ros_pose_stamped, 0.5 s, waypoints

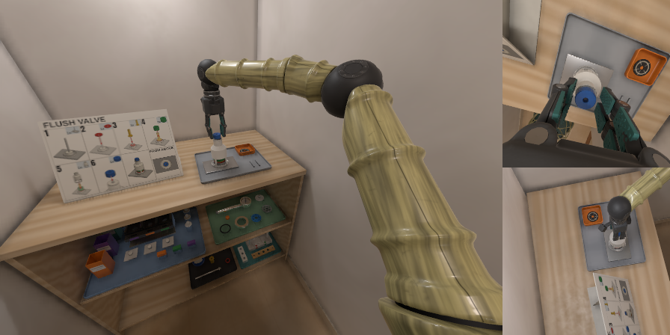R 858 90 176, 0 0 -100, 34 -94 0, 43. Base. Camera 139 -8 451, 84 -7 -54, -8 -100 0
pose: {position: {x: 0.8576, y: 0.0898, z: 0.1764}, orientation: {x: -0.985, y: -0.172, z: -0.003, w: 0.000}}
gripper: {position: 0.0431}
base: {forward: 0.0000, left: 0.0000, turn_left: 0.000}

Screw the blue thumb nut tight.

pose: {position: {x: 0.8570, y: 0.0914, z: 0.1774}, orientation: {x: -0.777, y: -0.629, z: -0.003, w: -0.001}}
base: {forward: -0.0004, left: 0.0000, turn_left: 0.000}
